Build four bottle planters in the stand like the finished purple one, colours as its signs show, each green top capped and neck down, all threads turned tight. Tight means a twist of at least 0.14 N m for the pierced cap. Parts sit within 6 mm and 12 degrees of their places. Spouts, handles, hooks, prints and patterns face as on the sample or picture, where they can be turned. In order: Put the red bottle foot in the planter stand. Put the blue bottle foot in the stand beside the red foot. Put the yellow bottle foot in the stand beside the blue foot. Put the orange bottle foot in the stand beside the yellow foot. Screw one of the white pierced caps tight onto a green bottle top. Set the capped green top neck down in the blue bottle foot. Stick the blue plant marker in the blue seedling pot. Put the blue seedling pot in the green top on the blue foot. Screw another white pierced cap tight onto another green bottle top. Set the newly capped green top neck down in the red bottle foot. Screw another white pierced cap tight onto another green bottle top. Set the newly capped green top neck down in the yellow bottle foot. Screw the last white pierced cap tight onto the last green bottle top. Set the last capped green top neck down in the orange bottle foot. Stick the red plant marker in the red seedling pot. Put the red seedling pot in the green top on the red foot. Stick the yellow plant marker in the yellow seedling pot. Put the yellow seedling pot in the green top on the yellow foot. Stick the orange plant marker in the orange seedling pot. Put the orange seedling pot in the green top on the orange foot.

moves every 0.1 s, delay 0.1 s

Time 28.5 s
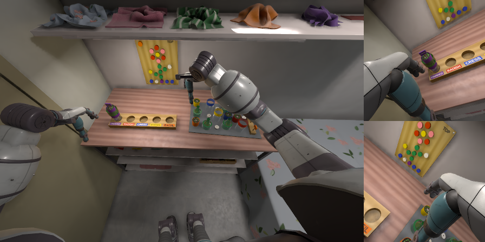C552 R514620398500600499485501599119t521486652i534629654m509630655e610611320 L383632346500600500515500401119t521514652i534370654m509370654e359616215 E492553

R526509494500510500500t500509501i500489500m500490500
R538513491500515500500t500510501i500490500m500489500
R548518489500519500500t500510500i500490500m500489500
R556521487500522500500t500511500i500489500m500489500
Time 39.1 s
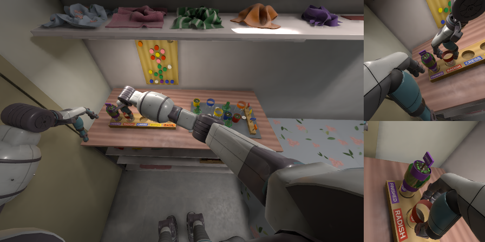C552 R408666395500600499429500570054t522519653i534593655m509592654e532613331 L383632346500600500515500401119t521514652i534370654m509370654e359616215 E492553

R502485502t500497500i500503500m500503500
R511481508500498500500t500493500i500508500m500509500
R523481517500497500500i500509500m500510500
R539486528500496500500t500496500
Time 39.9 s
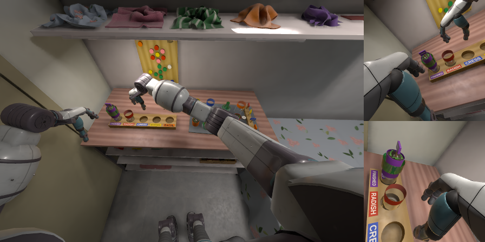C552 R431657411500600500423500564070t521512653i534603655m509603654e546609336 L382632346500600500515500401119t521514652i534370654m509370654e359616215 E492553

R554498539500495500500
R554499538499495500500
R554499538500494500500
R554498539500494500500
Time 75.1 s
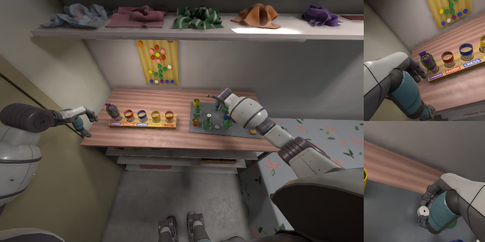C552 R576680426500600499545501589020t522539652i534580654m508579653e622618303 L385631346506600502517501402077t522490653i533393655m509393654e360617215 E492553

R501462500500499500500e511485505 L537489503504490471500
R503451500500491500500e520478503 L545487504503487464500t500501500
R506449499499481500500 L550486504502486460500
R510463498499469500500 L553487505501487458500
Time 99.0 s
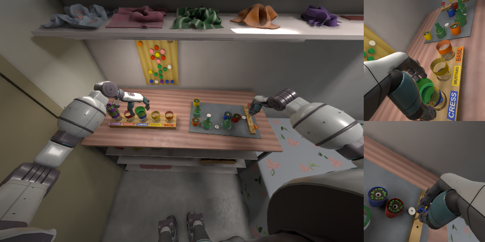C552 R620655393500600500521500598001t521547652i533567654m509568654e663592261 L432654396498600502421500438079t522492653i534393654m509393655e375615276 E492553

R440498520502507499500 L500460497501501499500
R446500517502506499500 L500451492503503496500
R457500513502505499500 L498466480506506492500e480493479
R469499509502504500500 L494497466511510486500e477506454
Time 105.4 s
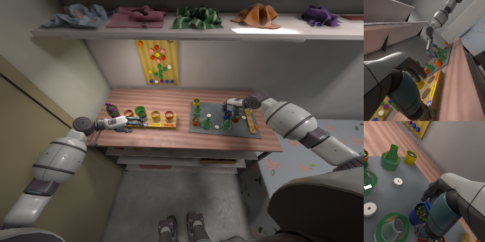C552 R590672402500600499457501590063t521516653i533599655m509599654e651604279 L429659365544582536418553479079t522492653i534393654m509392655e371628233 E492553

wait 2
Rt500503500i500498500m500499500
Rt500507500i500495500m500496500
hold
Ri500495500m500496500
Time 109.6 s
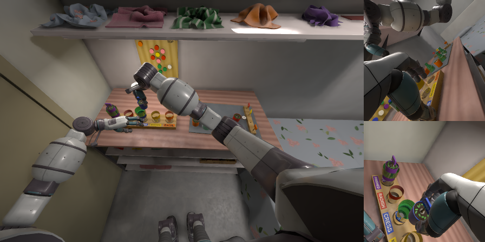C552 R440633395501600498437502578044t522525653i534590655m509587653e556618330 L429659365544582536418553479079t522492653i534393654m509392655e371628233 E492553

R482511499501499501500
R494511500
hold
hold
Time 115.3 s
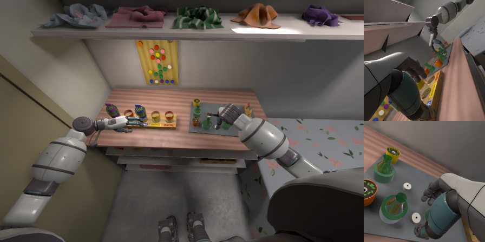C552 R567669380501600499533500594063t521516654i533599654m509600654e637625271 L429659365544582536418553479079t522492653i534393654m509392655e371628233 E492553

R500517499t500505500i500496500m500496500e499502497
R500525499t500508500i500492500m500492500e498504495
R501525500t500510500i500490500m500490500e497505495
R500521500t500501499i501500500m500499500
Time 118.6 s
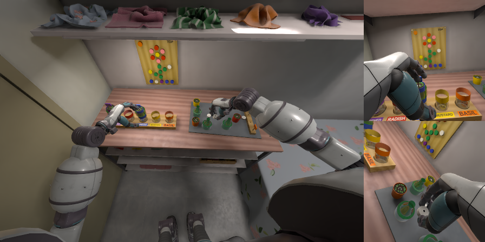C552 R558652381502600499447502585021t522539652i534581654m509579653e651602280 L436633365551575542523536409079t522492653i534393654m509392655e405651215 E492553

R485505504500457501500e487501525 L490480483484495461500
R486505504499459501500 L490479483482497459500
R487505504499463501500 L490479482480499458500e508503504
R489503504499470501500 L492480483480501461500
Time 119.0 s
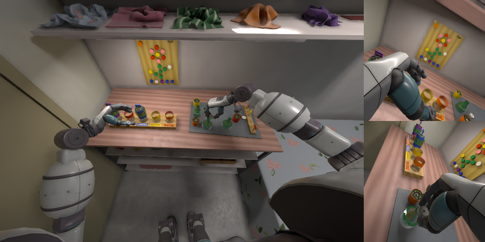C552 R552654382501600500408501540021t522539652i534581654m509579653e648600289 L434623358582545534540496409079t522492653i534393654m509392655e411653214 E492553

R492503502499477501500 L493483485483503466500
R496502501499487501500 L495486489487503474500
R498501500 L496490492490503481500
L499494495494502490500
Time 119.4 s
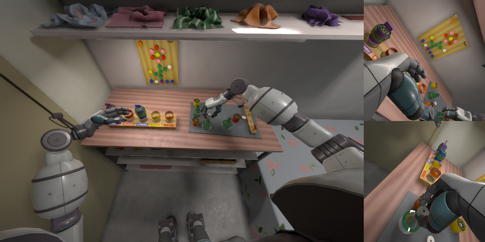C552 R549655383500600499400500507021t522539652i534581654m509579653e642603296 L432614351596507526526457414079t522492653i534393654m509392655e413654215 E492553

hold
hold
hold
hold
R501506501500500499500
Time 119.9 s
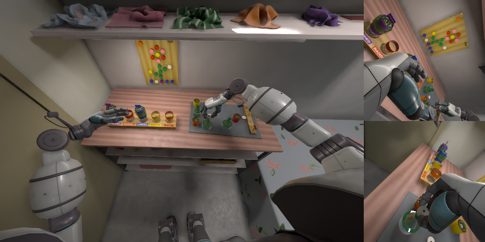C552 R549655384500600499400500507021t522539652i534581654m509579653e641603297 L431612350597500524521450416079t522492653i534393654m509392655e412654216 E492553

R501513501
R501515501
R500513501
R500510501
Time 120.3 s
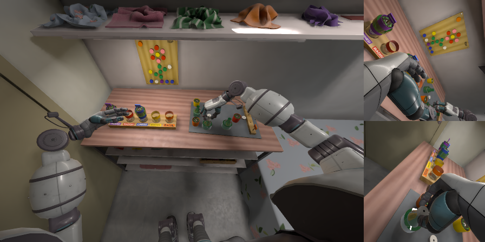C552 R549660384501600499400501507021t522539652i534581654m509579653e640604297 L431613350597500524521450416079t522492653i534393654m509392655e412654216 E492553

R500508500500501500500t504520494i497487496
R500504500501508500500
R500504499500517500500
R501504499500526500500
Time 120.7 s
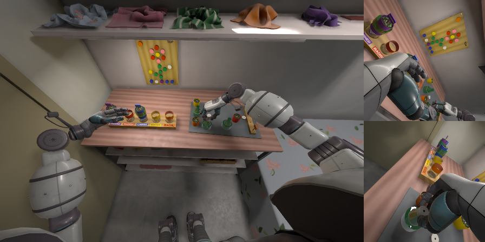C552 R549662384501600499401501514021t523538652i533581654m509578653e641605296 L431613350597500524521450416079t522492653i534393654m509392655e412654216 E492553

R501504499500532500500
R501504499501537500500
R501504499501540500500
R500503498501541500500
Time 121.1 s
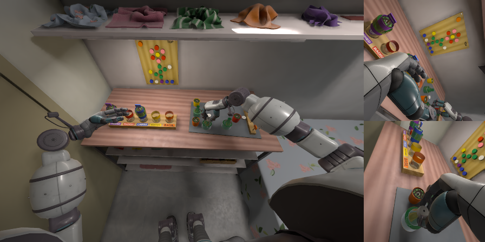C552 R549662384501600499418501557021t523538652i533581654m509578653e645605289 L431613350597500524521450416079t522492653i534393654m509392655e412654216 E492553

R500504499501542500500
R500504499501544500500
R500504499500547499500
R500504499500550499500
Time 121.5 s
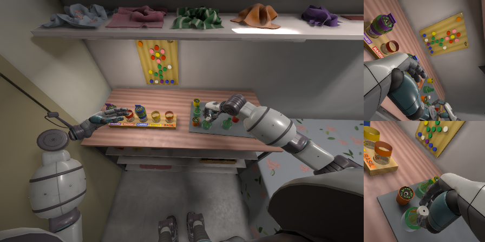C552 R549662384500600499464501593021t523538652i533581654m509578653e643613281 L431613350597500524521450416079t522492653i534393654m509392655e412654216 E492553

R499504499500552499500
R499503499501551498500
R499503499500546498500
R499503499500540498500
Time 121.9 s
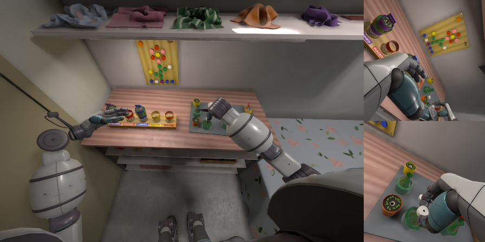C552 R549662383499600499533501594021t524538652i533581654m509578653e625631280 L431613350597500524521450416079t522492653i534393654m509392655e412654216 E492553

R499503499500532498500t501521493
R499503499499524498500
R500503500499514499500
L500500500
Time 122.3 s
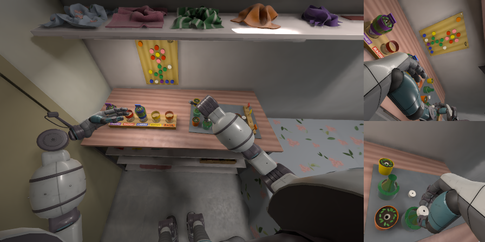C552 R549662383500600499568501573021t523538652i533581654m509578653e607641283 L431612350597500524521450416079t522492653i534393654m509392655e412654216 E492553

hold
hold
R501496500500499499500 L510498503497501499500
R500486500500496499500e507494506 L520496507493501498500
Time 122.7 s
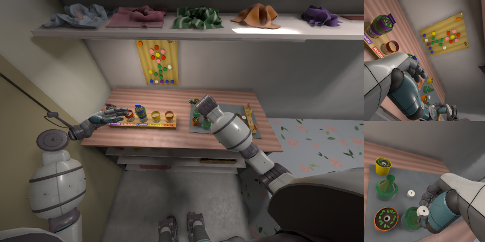C552 R549662383500600499570501572021t523538652i533581654m509578653e605641284 L431612350597500524521450416079t522492653i534393654m509392655e412654216 E492553

R500472500500491500500e514488510 L532493510490502498500e500500520
R501460500500485500500 L540492512487502497500e500500526
R501448500499478501500 L550490515483502497500e501499534
R501439500499473501500 L555490516481503497500e502498542
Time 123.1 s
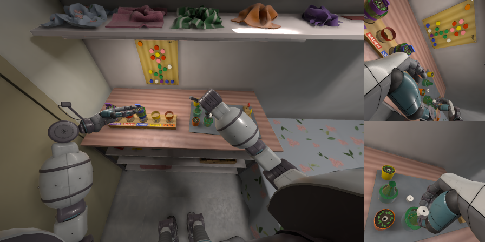C552 R549649383501600500558500582021t523538652i533581654m509578653e610637286 L445610354598499521516437424079t522492653i534393654m509392655e412654222 E492553

R500433501500471501500 L558488517481503497500e505497549
R499436499500469502500 L557491517480503497500e509497550
R494440497500465509500 L551490516482503497500
R489446495500461516500 L544489514485503498500
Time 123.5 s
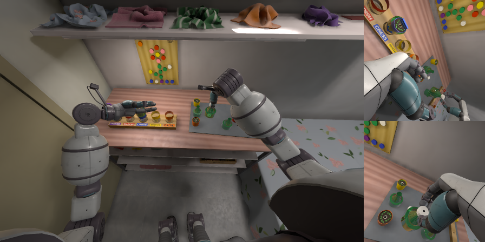C552 R548623382500600499519501598021t523538652i533581654m509578653e621626294 L469605361599500517509417444079t522492653i534393654m509392655e414653241 E492553

R483461492501461523500 L534494509488502499500
R479473490504463529500e508511473 L524495507492501499500
R477483488506467535500e495527463 L512498503
R476488489508471539500e481537459 L504498501499500500500
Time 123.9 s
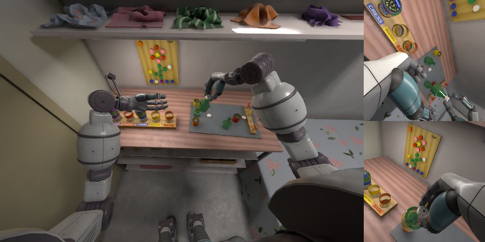C552 R539608379469595494466494594021t523538652i533581654m509578653e628623290 L481603365599499515506410457079t522492653i534393654m509392655e418651255 E492553

R477493490508478543500e464546456
R477498490507484545500e447552455
R478504490506489546500e438551454
R477505490507492546500e447539458
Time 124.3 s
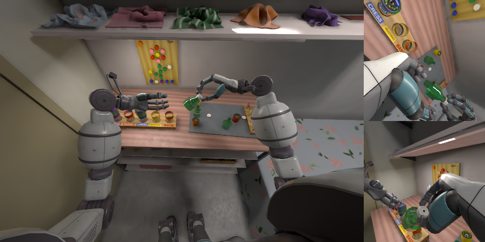C552 R528604374424564488454460579021t523538652i533581654m509578653e616639274 L482602365599500515506410458079t522492653i534393654m509392655e419651256 E492553

R478505491507495542500e450530465 L500500500
R480506492506496537500e437529473
R484504494505498530500e433524481
R486504496504499523500e451515487
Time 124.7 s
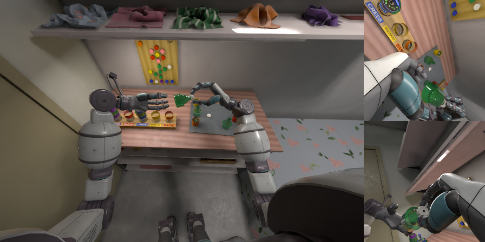C552 R519604370402515485479432571021t523538652i533581654m509578653e593653259 L482602365599500515506410457079t522492653i534393654m509392655e419651256 E492553

R492502498502500513500e477506493
hold
hold
hold
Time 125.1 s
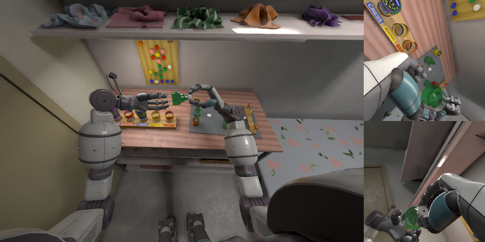C552 R516603370401500486490428569021t523538652i533581654m509578653e580657256 L482602365599500515506410457079t522492653i534393654m509392655e419651256 E492553

hold
hold
R499500500 L499500501
R499500500
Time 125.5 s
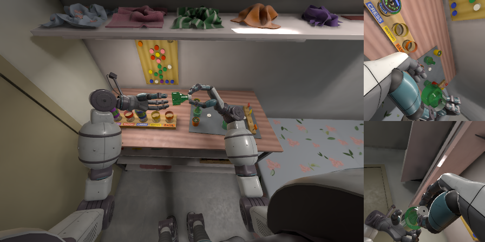C552 R516604370401500485490428569021t523538652i533581654m509578653e581657256 L482602365599500515506410457079t522492653i534393654m509392655e419651256 E492553

hold
Rt501520494m500493498
hold
hold
L509499501
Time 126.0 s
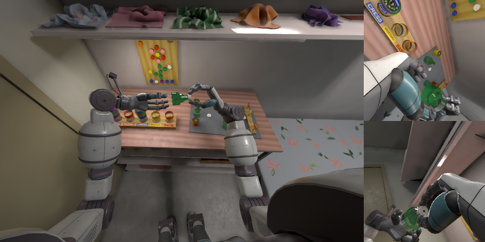C552 R516604370401500485490428569021t522538652i533581654m509578654e580657256 L482602365599500515506410457079t522492653i534393654m509392655e419651256 E492553

L518499503
L526499504e503498508
L528499504e494496508
L524499503e496496507
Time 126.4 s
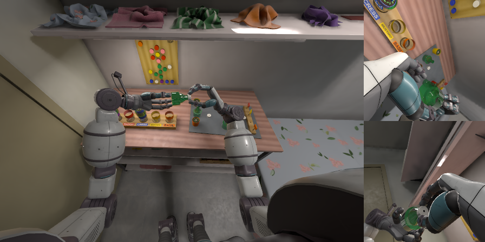C552 R516604370401500485490428569021t522538652i533581654m509578654e580657256 L488602366599500515506410458079t522492653i534393654m509392655e421651258 E492553

L517500502
L509500501
hold
hold
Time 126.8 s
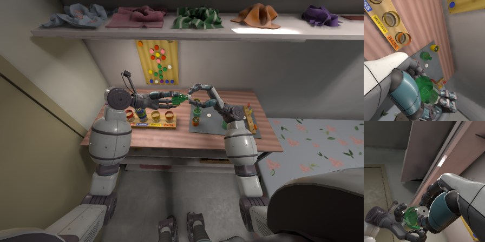C552 R516604370401500485490428569021t522538652i533581654m509578654e580657256 L495602367599500515506410457079t522492653i534393654m509392655e421650260 E492553

hold
Lt500496500i500503500m500502500
Lt500493500i500506500m500505500
Lt500490500i500509500m500509500
Lt500489500i500511500m500511499
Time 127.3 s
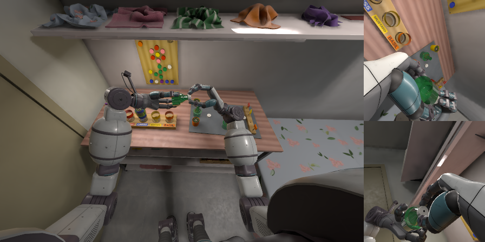C552 R516604370401500485490428569021t522538652i533581654m509578654e580657256 L495602367599500515506410457071t522488653i534397654m509396655e421650260 E492553

Lt500489500i500511500m500511499
Lt500501500i500500501m500503500
Lt500494499i499501500m500502499
Lt501485498i499505499m499505498
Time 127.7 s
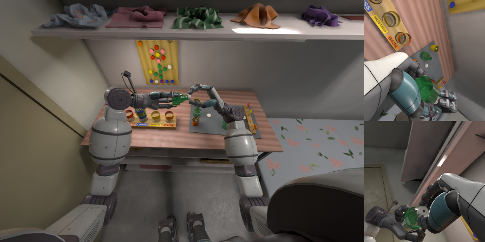C552 R516604370401500485490428569021t522538652i533581654m509578654e580657256 L495602367599500515506410458062t522485653i534402655m509403655e421650260 E492553

R500501500499500500500 L500500500501500500500t501479498i499509499m499508498
R500501499491500499500 L500500500509500501500t501481498
R500500499482500497500 L500500500518500503500t501480497i499511498m500511498
R500499498472500496500 L500500499528500504500i499512498
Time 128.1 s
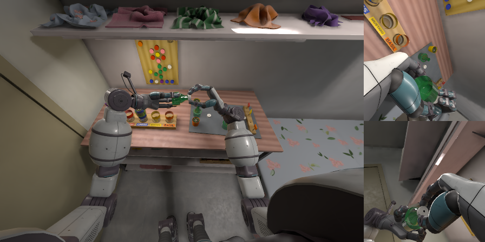C552 R516604369401500485489434574021t521538652i533580654m509579654e582657255 L495602367599500515507413450058t522481653i533403655m509403654e421650259 E492553

R500498498466500495500 L501499499535500505500
R500500498464500495500 L501500499536500505500t501480497
R501499499466501495500t504521494 L501499500534499504500
R500500500467501495500 L500501500533499504500
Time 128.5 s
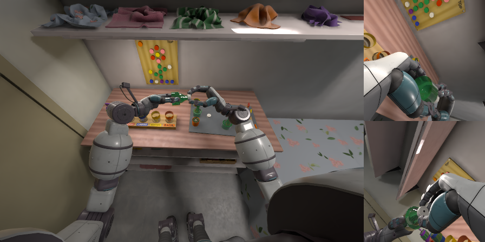C552 R515604369401500484485475596021t520538652i533580654m509579654e604651252 L495602367599501514512446417057t522481653i533404654m509404654e420654247 E492553

R500500500467501495500 L500501500532500504500
R500499500467500495500 L500500500532500503500
R500499499468500494500 L501500500533500503500
R499499500469500494500t505521493m499492497e524475522 L501501500532500503500e472492491
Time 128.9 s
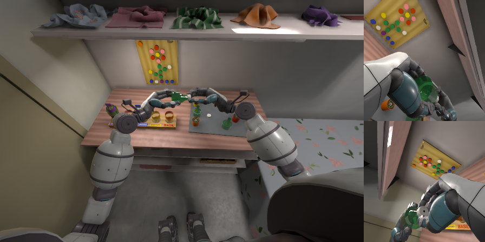C552 R515603369401500484485522596021t521538653i533580654m509579654e630634258 L495602367599501514514489402057t522481653i533404654m509404654e418655237 E492553

R499500500473501495500 L500500500527500503500e457484501
R498500500477501496500 L499501500522500502500e455481507
R499499500479500497500 L499501500520500502500e474488506
R500500500480500497500 L501501501520500502500
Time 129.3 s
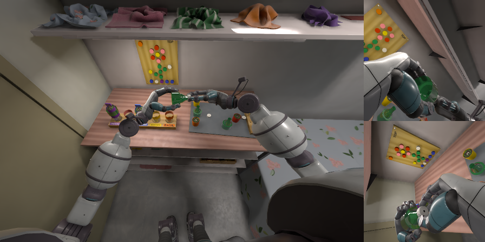C552 R515603369401500485488556582021t521538652i533581654m508578654e638626266 L495602367599501514514526404057t522481653i533404654m509404654e404650236 E492553

R501499501480500497500 L502500501520500502500
R501499500477500496500 L502499500523500503500
R500499500473499495500 L501499500528500503500
R499499500470499495500 L500500500531500504500
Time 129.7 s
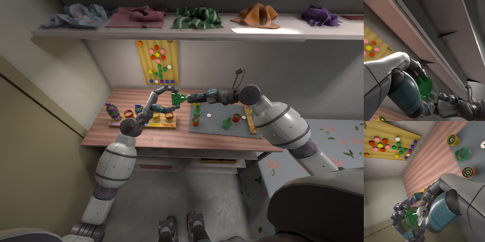C552 R515603369401500485491579561021t522539652i533581654m508578654e640620274 L495602367599501515512554417057t522481653i533404654m509404654e415654235 E492553

R499500501467500495500 L500501501533500504500
R499500501460500494500 L500500501540500506500
R499499501454499492500 L501500500547500507500e537497540
R499499501453499492500 L501500501548501507500e505491545
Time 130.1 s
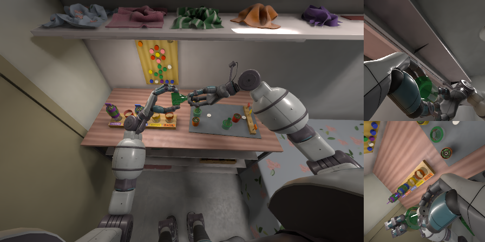C552 R515603369401499486497599513021t522538652i533581654m508578654e640613287 L495602367599500516507589455057t522481653i533404654m509404654e439659241 E492553

R498499502457499493500 L500500501544501506500e478487544
R497499501464499494500 L498500501537501506500
R498499500471498496500 L499500500529501505500t500480497e491489531
R500499499482499498500 L501499499518501503500
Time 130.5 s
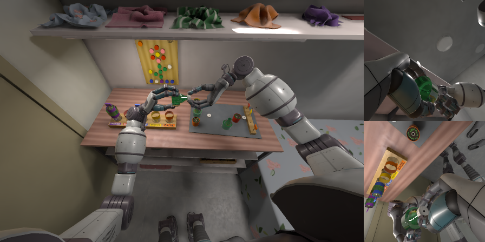C552 R515602369401500486506590457020t521539652i533581654m508578654e634609301 L495602367599499516499599511057t523482653i533404654m509404654e438655256 E492553

R501500499493499499500
Rt507520493 L501501499502501502500
L500500500
hold
